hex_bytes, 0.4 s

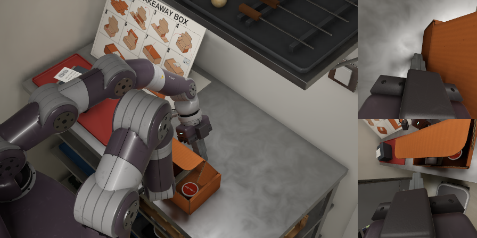R -75 1130 826, -13 69 72, 77 52 -36, 0. L 65 1262 961, 26 88 -40, -72 -11 -69, 0. Base. Camera 1311, 0 75 66, 100 0 0

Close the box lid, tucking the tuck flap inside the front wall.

84785C8C183888A788FFF8037FA7FB8C180B868F41800800800
